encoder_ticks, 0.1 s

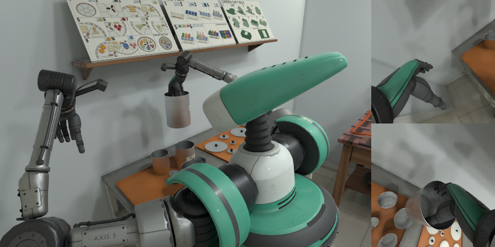R joints 122 27 -86 56 -98 91 -146, 642 -191 370, -12 1 -99, 99 -11 -12, 88, tips 10 9 127, 21 113 121, 3 111 127, -13 105 119, -19 34 62. L joints 99 69 -40 106 82 -108 30, 446 341 395, 0 0 -100, -100 0 0, 96, tips 15 12 123, 21 -106 124, 4 -106 125, -13 -107 122, -28 -104 102. Torso joints 238. Base. Camera -222 442 664, 73 -57 -37, -64 -77 -7
3440,2354,1075,2681,934,3083,389,88,10,9,127,21,113,121,3,111,127,-13,105,119,-19,34,62,3169,2835,1588,3249,2982,823,2388,96,15,12,123,21,-106,124,4,-106,125,-13,-107,122,-28,-104,102,238,0,0,2048

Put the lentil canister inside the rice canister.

3441,2353,1075,2682,933,3084,389,96,15,-29,115,23,120,118,1,125,121,-17,117,114,-19,34,62,3169,2836,1588,3250,2982,823,2388,96,15,12,123,21,-106,124,4,-106,125,-13,-107,122,-28,-104,102,238,0,0,2048
